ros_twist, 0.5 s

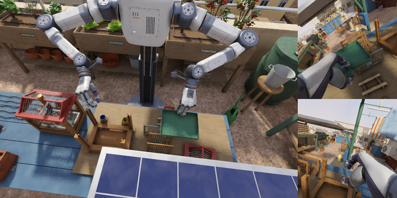R 562 -175 308, 39 48 -79, 90 -5 43, 29, tips 15 24 125, 24 69 126, 6 69 125, -10 40 66, -21 39 59. L 477 263 224, 9 -13 -99, -99 -5 -9, 24, tips 15 -26 124, 24 -65 126, 6 -66 125, -10 -43 56, -22 -41 51. Base. Camera 939 132 923, -59 -6 -81, -14 99 3

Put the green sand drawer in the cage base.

right_twist: {linear: {x: 0.017, y: -0.036, z: 0.058}, angular: {x: -0.05, y: -0.15, z: 0.22}}
right_gripper: {position: 0.029}
right_thumb: {thumb_x: 0.000, thumb_y: 0.000, thumb_z: 0.000}
right_index: {index_x: 0.000, index_y: 0.000, index_z: 0.000}
right_middle: {middle_x: 0.000, middle_y: 0.000, middle_z: 0.000}
right_ring: {ring_x: 0.000, ring_y: 0.000, ring_z: 0.000}
right_little: {little_x: 0.000, little_y: 0.000, little_z: 0.000}
left_twist: {linear: {x: -0.135, y: -0.177, z: -0.077}, angular: {x: 0.00, y: 0.01, z: 0.04}}
left_gripper: {position: 0.009}
left_thumb: {thumb_x: 0.000, thumb_y: 0.000, thumb_z: 0.000}
left_index: {index_x: 0.000, index_y: 0.000, index_z: 0.000}
left_middle: {middle_x: 0.000, middle_y: 0.000, middle_z: 0.000}
left_ring: {ring_x: 0.000, ring_y: 0.000, ring_z: 0.000}
left_little: {little_x: 0.000, little_y: 0.000, little_z: 0.000}
cmd_vel: {linear: {x: 0.000, y: 0.000}, angular: {z: 0.000}}
